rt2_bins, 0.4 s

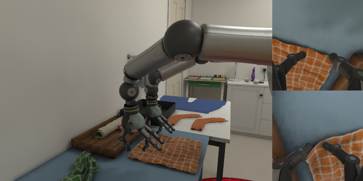R 631 -66 25, -12 7 -99, -99 3 13, 19, tips 0 -19 145, 23 102 130, 0 18 146, -23 103 129. L 595 237 78, -11 -3 -99, 97 23 -11, 45, tips 0 32 145, 23 -98 133, 0 -31 146, -23 -102 129. Camera 283 869 448, 43 -88 -19, -90 -44 0

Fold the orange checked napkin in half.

0 136 125 134 128 128 127 241 128 131 127 128 127 129 128 124 127 128 126 129 92 132 138 129 124 162 161 128 128 128 128 127 127 128 128 128 128 128 128
